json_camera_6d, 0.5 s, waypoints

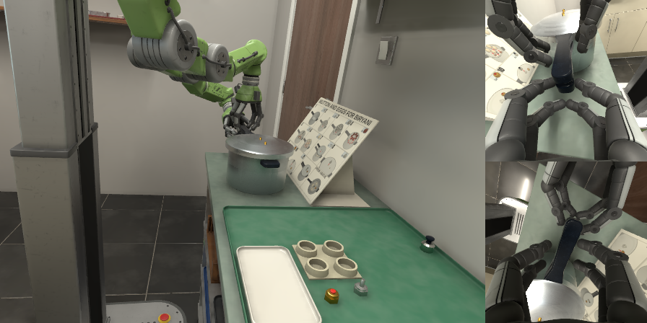R 12 -128 1162, -10 94 33, 81 -12 57, 38, tips 18 -29 146, 18 25 147, -18 19 145, -18 -43 147. L -9 -97 1228, 26 73 -63, -97 16 -20, 26, tips 18 19 146, 18 -23 146, -18 -7 142, -18 7 142. Base. Camera 409, 10 -94 -33
{"right": {"position": [0.012, -0.128, 1.162], "rotation": [-0.577, -0.322, 0.750, 0.811, -0.116, 0.574], "gripper": 0.038, "thumb": [0.018, -0.029, 0.146], "index": [0.018, 0.025, 0.147], "middle": [-0.018, 0.019, 0.145], "ring": [-0.018, -0.043, 0.147]}, "left": {"position": [-0.009, -0.097, 1.228], "rotation": [0.046, -0.661, -0.749, -0.965, 0.163, -0.203], "gripper": 0.026, "thumb": [0.018, 0.019, 0.146], "index": [0.018, -0.023, 0.146], "middle": [-0.018, -0.007, 0.142], "ring": [-0.018, 0.007, 0.142]}, "base": [0.000, 0.000, 0.000]}

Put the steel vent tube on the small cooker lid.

{"right": {"position": [0.051, -0.128, 1.055], "rotation": [-0.586, -0.323, 0.743, 0.804, -0.119, 0.582], "gripper": 0.029, "thumb": [0.018, -0.024, 0.147], "index": [0.018, 0.024, 0.147], "middle": [-0.018, 0.024, 0.147], "ring": [-0.018, -0.023, 0.147]}, "left": {"position": [-0.015, -0.121, 1.251], "rotation": [0.072, -0.588, -0.806, -0.967, 0.156, -0.201], "gripper": 0.044, "thumb": [0.018, 0.029, 0.146], "index": [0.018, -0.031, 0.147], "middle": [-0.018, -0.025, 0.146], "ring": [-0.018, 0.025, 0.146]}, "base": [0.000, 0.000, 0.000]}
